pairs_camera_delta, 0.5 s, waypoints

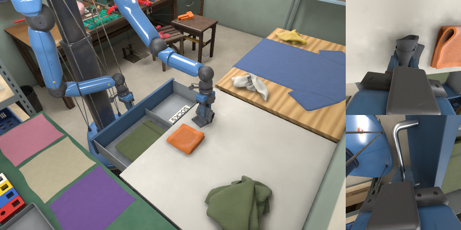R -265 -30 1416, 21 78 59, 74 27 -61, 12. L 173 -8 1191, 6 85 53, -76 38 -52, 26. Base. Camera 1047, -3 -69 -72

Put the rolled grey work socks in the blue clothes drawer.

R: position x=-7 y=-2 z=+5 rotation rx=+0.8 ry=-0.8 rz=+0.7 grip=-12 | L: position x=-5 y=-21 z=-16 rotation rx=+2.7 ry=+2.0 rz=-2.2 grip=-1 | base forward=+0 left=+0 turn_left=+0.0
